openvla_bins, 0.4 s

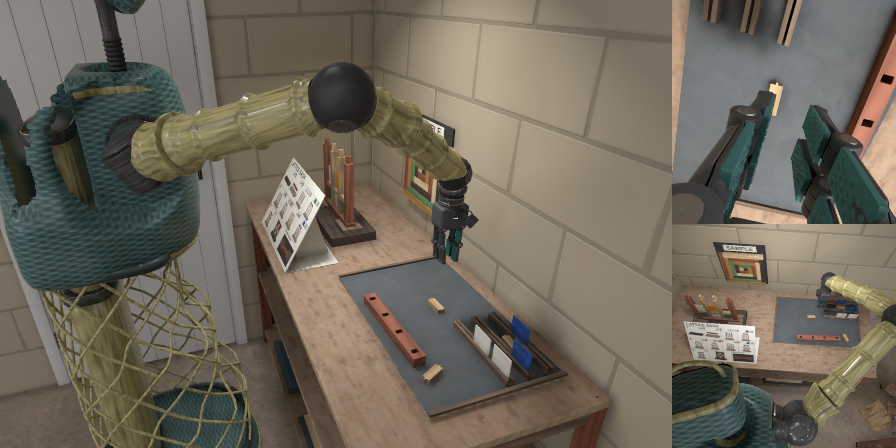R 298 79 1291, 1 89 45, -95 16 -28, 26. Base. Camera 1670, -2 -90 -44

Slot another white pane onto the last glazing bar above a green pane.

160 184 83 128 128 128 59 128 128 128
